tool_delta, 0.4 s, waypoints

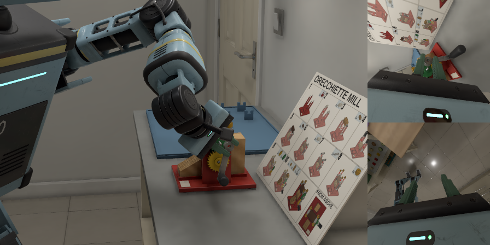R -332 289 726, -1 100 -1, -44 -1 -90, 61. L 97 400 1169, 55 59 59, -62 77 -19, 20. Base. Camera 543, 0 28 96, 100 1 0

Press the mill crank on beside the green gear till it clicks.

R500500500500500500500 L485517510523475498480 B500500500
